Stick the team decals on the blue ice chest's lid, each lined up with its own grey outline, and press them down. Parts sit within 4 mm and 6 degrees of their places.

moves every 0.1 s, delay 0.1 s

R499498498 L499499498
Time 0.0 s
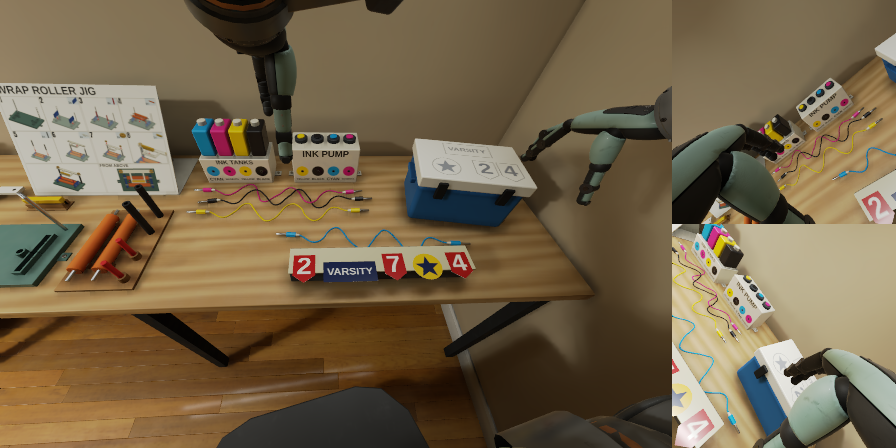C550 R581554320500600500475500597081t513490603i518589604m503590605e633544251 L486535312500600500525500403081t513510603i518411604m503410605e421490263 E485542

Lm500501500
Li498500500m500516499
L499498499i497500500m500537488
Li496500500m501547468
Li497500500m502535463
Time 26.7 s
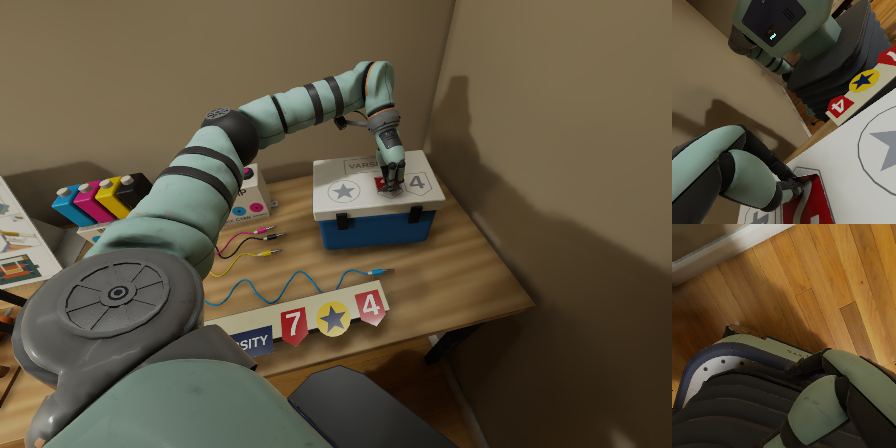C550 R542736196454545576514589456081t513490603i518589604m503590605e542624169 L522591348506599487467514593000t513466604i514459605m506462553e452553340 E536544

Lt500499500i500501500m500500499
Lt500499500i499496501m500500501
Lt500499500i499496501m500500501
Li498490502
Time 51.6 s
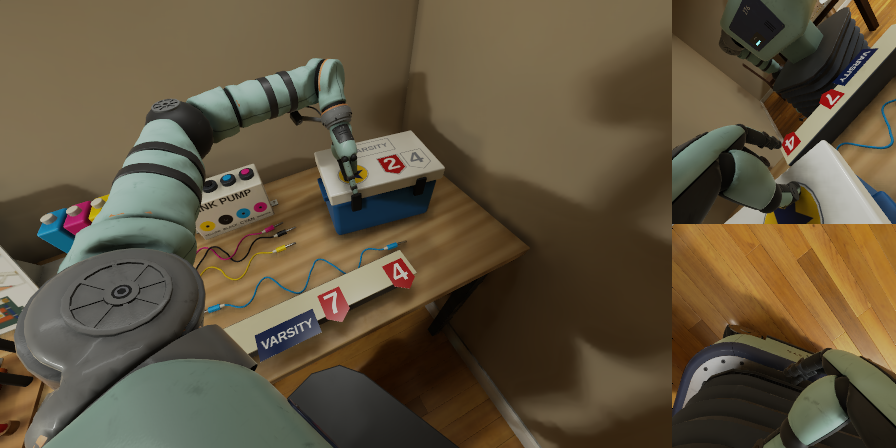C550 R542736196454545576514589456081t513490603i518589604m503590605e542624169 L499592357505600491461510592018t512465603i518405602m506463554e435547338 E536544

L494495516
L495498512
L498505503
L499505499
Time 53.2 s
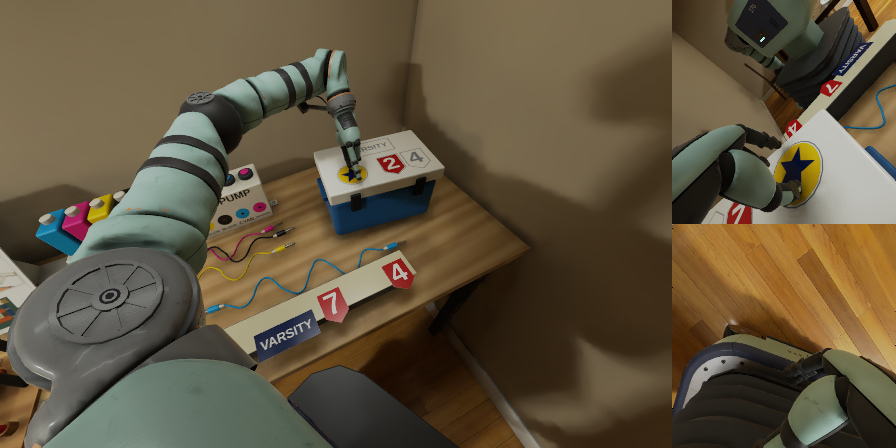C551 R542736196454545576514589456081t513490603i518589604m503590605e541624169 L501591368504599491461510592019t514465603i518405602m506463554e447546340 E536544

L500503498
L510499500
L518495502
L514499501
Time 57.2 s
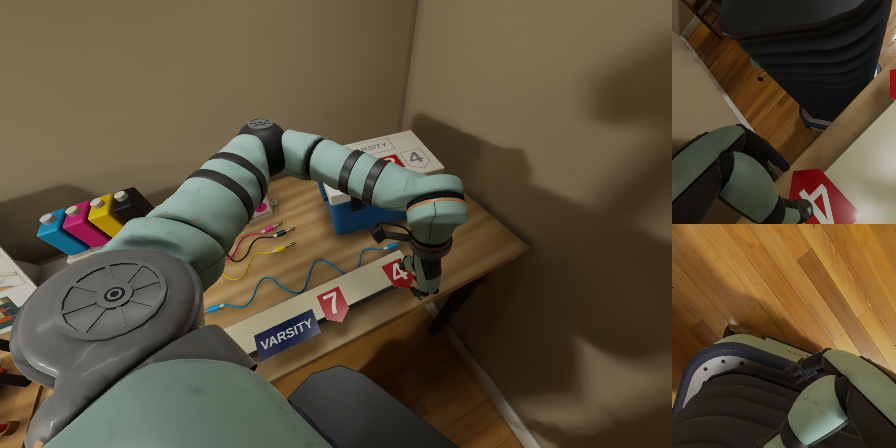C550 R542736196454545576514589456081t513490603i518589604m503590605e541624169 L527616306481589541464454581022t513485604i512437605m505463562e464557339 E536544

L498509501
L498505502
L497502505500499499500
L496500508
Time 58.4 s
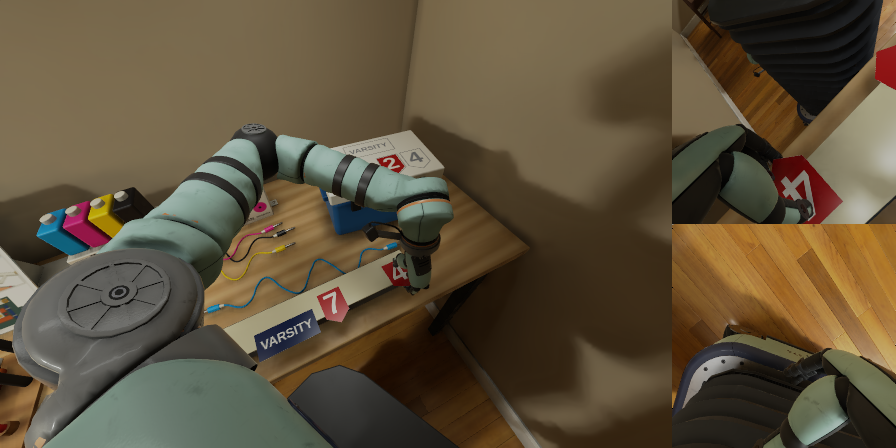C550 R542736196454545576514589456081t513490603i518589604m503590605e541624169 L525620310481589541463455581022t513485604i512437605m505463562e461559339 E536544

L501498495498500499500i500505500
L501498497497500499500t500496500i500505500
L500497498i500505500
L500497498498500499500t500497500i500505500
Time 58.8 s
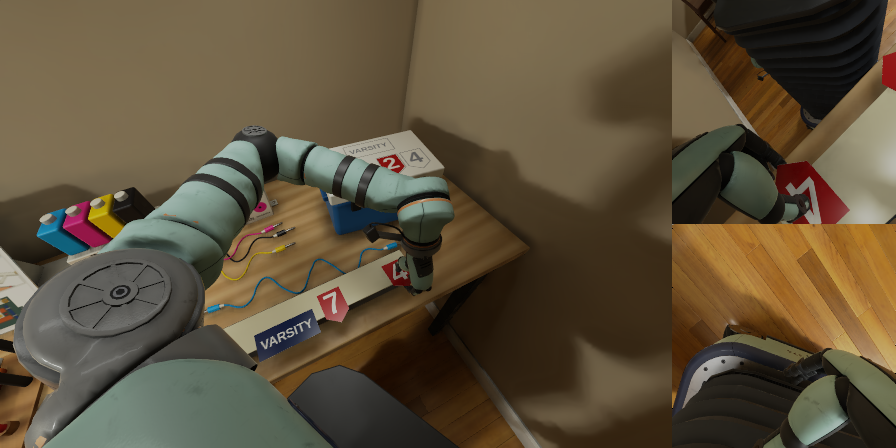C550 R542736196454545576514589456081t513490603i518589604m503590605e541624169 L525619308483591538463458583013t513479604i513444605m505463562e460560339 E536544

L500497498498500499500t500496500i501505500
L500497498498500499500t500496500i501505500
L500497497498500499500t500496500i501505500
L501498497498500499500t499496500i500505500
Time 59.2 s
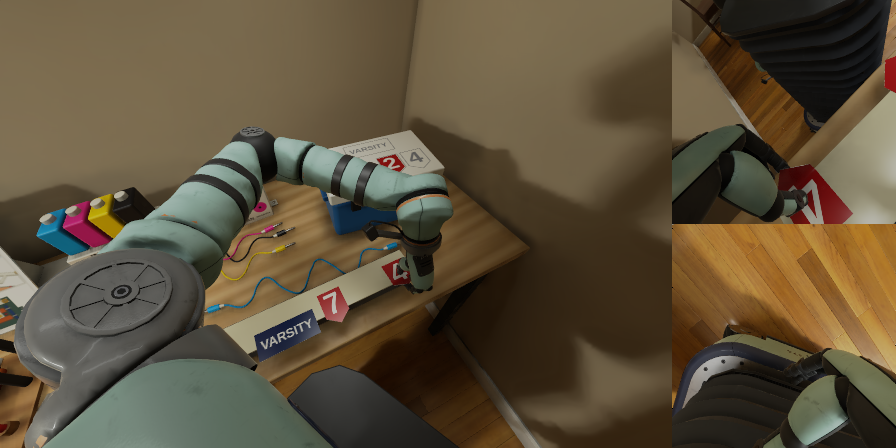C550 R542736196454545576514589456081t513490603i518589604m503590605e541624169 L526619307484592535462461584006t513474604i514450606m505463562e460561339 E536544

L500498498t499496500i500505500
Lt500496500i501506500
Lt500496500i501506499
Lt500496500
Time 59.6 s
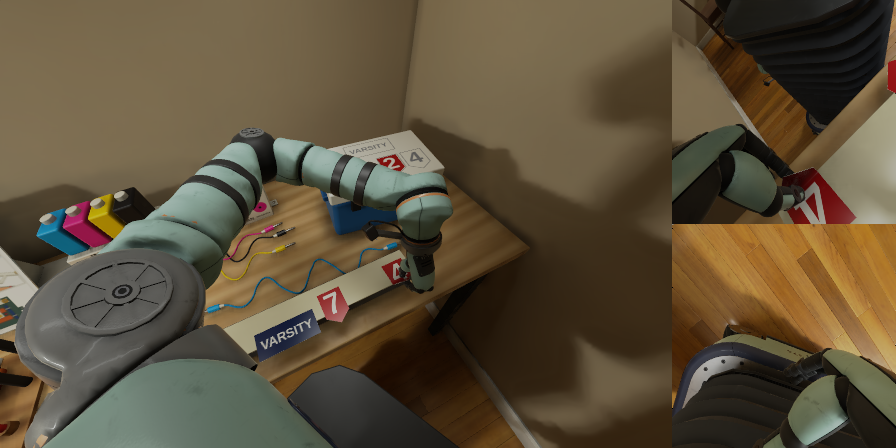C550 R542736196454545576514589456081t513490603i518589604m503590605e541624169 L526618307484593534462462584000t513470604i514454606m505463562e459561339 E536544

Lt500496500
Li500499500
Lt500497499i500504499m500500499
Lt501494497i501509497m500500497
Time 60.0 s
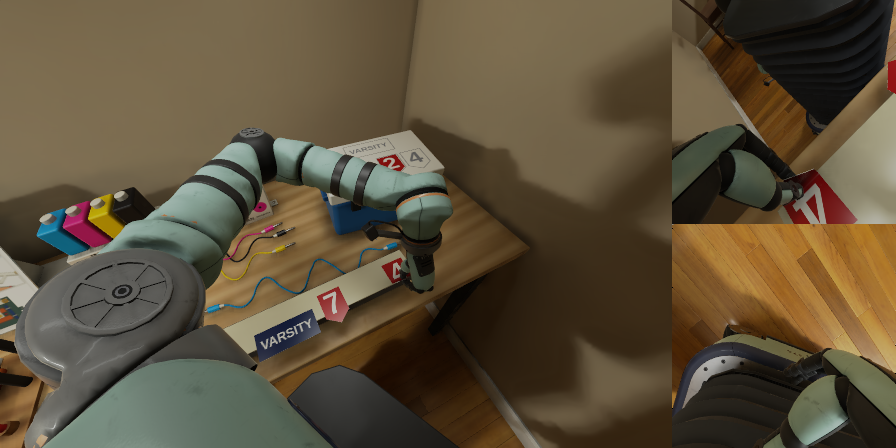C550 R542736196454545576514589456081t513490603i518589604m503590605e541624169 L526618307484593534462462584000t513467605i514456605m505463562e459561339 E536544

hold
Lt501492498i502509497m500500497
Lt501492498m500500497
hold
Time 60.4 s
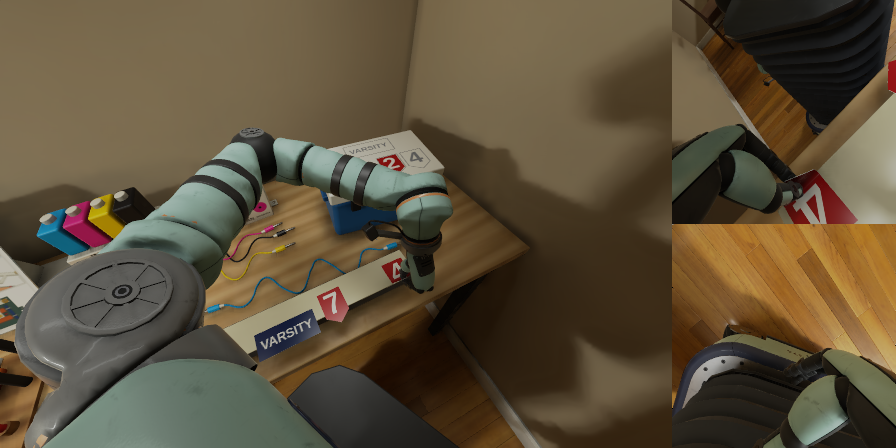C550 R542736196454545576514589456081t513490603i518589604m503590605e541624169 L526618307484593534462462584000t513467604i515458605m505463558e459561339 E536544

Lm500500497
hold
Lm500500498
Lm500500498
L499495500
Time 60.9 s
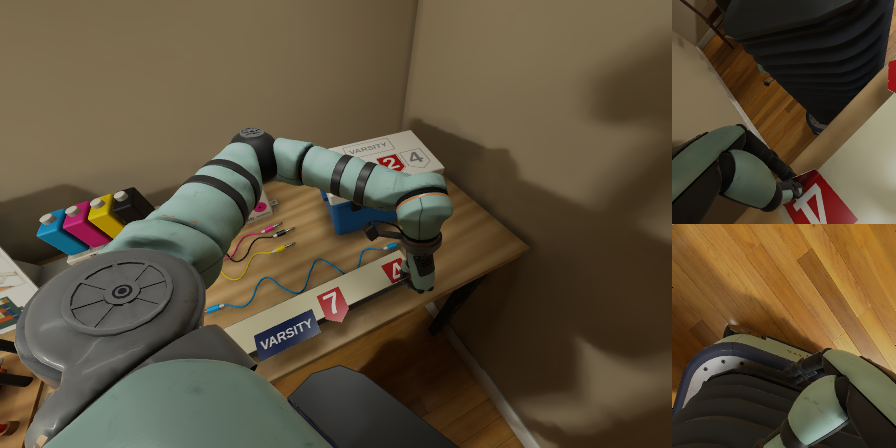C550 R542736196454545576514589456081t513490603i518589604m503590605e541624169 L526618307484593534462462584000t513467604i515459605m505463555e459561339 E536544

L498491502501500500500
L497487503504500501500m500499498
L497483504505500502500
L497478505504500502500
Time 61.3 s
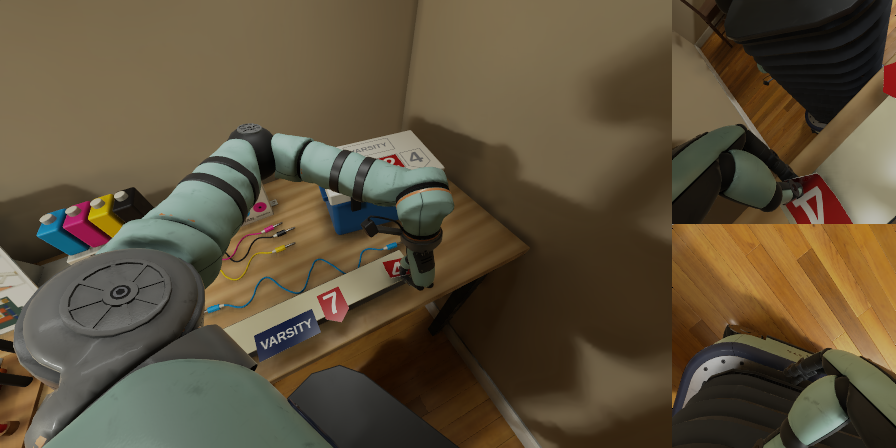C550 R542736196454545576514589456081t513490603i518589604m503590605e541624169 L525615308484592537462460583000t513467604i515459605m505463554e459559339 E536544

L496473507
L496468508502500501500
L496463507503500502500
L497464504
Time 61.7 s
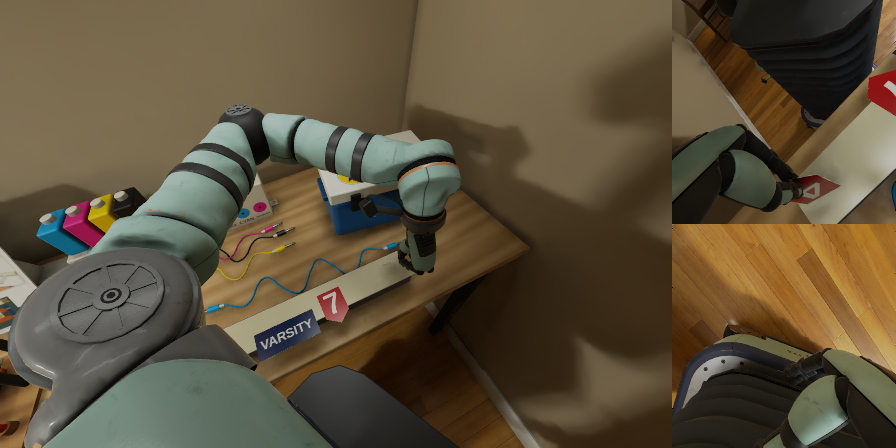C550 R542736196454545576514589456081t513490603i518589604m503590605e541624169 L524602311482589541463455581000t513467604i515459605m505462552e459548340 E536544

L499466501
L500459500
L499449500
L499453499
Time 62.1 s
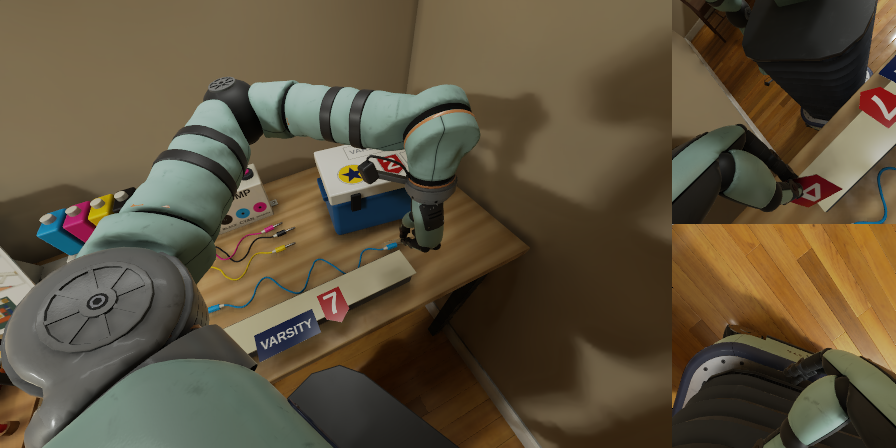C550 R542736196454545576514589456081t513490603i518589604m503590605e541624169 L523588312481589542464454581000t513467604i515459605m505462552e458540340 E536544

L499465498
L500480499
hold
hold
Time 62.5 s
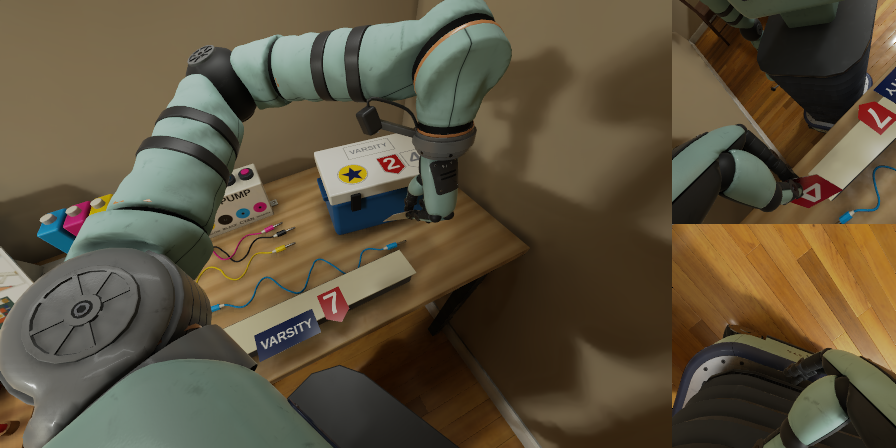C550 R542736196454545576514589456081t513490603i518589604m503590605e541624169 L523572312481589542464454581000t513467604i515459605m505462552e459532339 E536544

Lt502492497i500507497
L499499499
B505496500
Li501505498 B514488500
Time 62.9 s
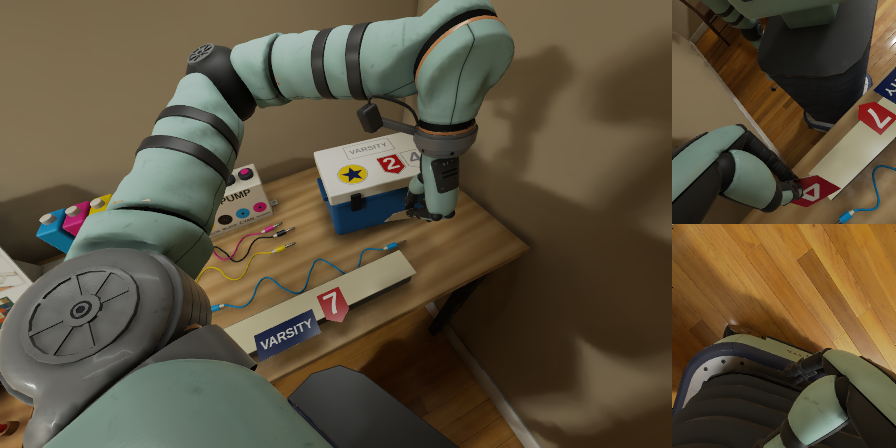C550 R542736196454545576514589456081t513490603i518589604m503590605e542624169 L523572312481589542464454581000t512468604i515460604m505462552e460532339 E536544

B525478500
B534470500
B541465500
B545462500
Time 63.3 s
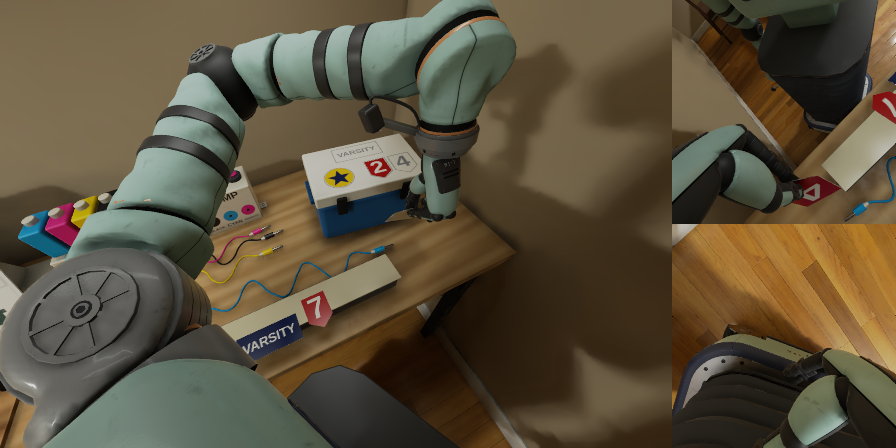C550 R543736197454545577514589456081t513490603i518589604m503590605e544624170 L524572312481589542463454581000t513468604i515460604m505462552e461532339 E536544

B545461501
B542464501
B537469500
B529475500
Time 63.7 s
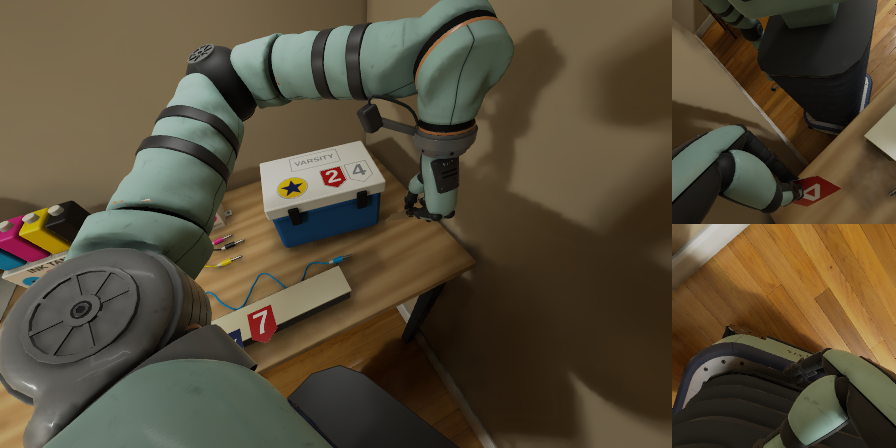C551 R541736196454545576514589456081t513490603i518589604m503590605e542624169 L523572312481589542464454581000t513468604i515460604m505462552e460532339 E536544

B519483500
B508493500
hold
hold
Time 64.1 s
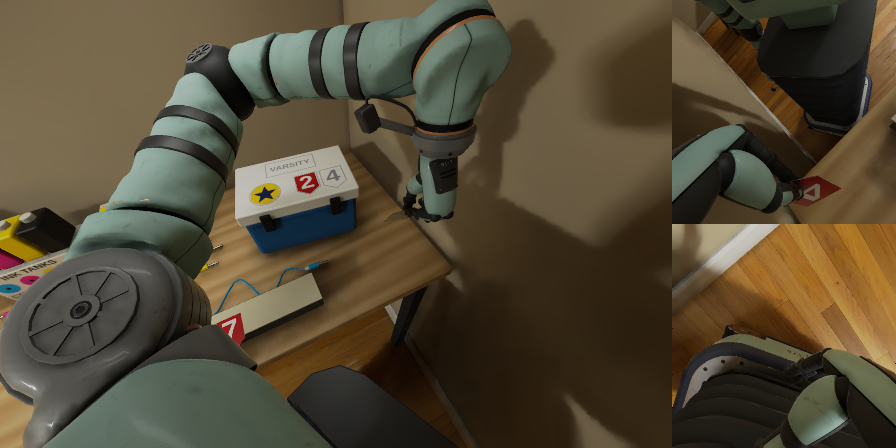C551 R540736196454545576514589456081t513490603i518589604m503590605e539624168 L522572312480588542464453581000t513468604i515460604m505462552e456532338 E536544

hold
hold
hold
hold
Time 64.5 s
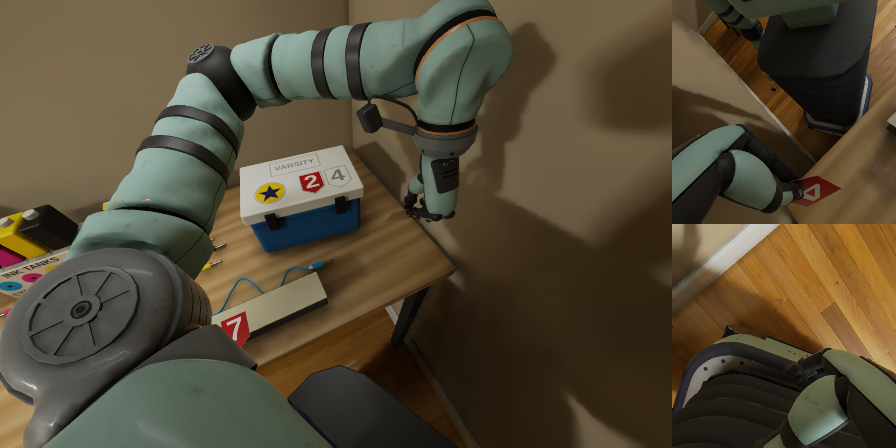C550 R542736196454545576514589456081t513490603i518589604m503590605e542624169 L523572313481589542464454581000t513468604i515460604m505462552e459532339 E536544

hold
Lt503490497i500504499
hold
L499499500
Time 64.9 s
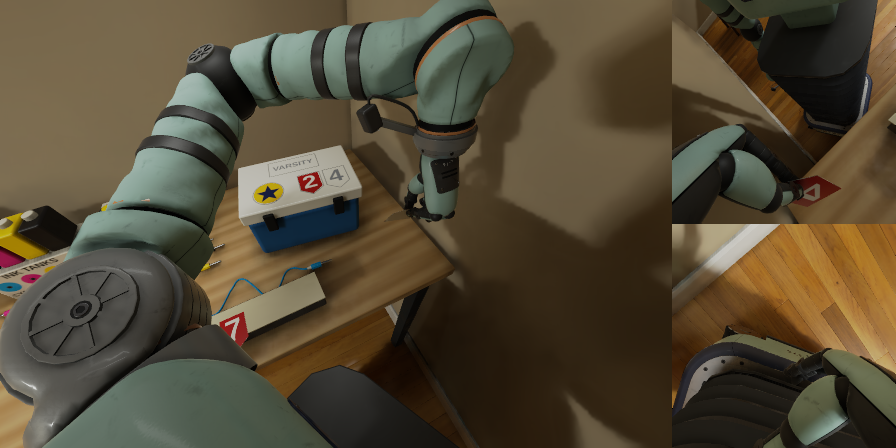C550 R542736196454545576514589456081t513490603i518589604m503590605e541624169 L523572312481589542464454581000t513468604i514459605m505462552e459532339 E536544

L496499506
L489499515501500499500
L478499531502501499500
L468499546502502498500t503493497i501507497
